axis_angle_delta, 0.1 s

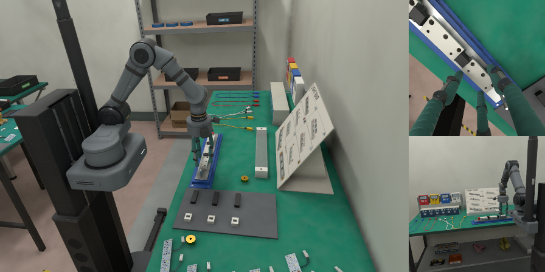R 388 178 59, 0 0 -100, 100 0 0, 56. Base. Camera 599 -778 734, -17 85 -50, 98 16 -7

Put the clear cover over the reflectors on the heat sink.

position: 0.7 0.5 1.4; rotation: 0.48 -0.10 0.87 2.3; gripper: 7.9
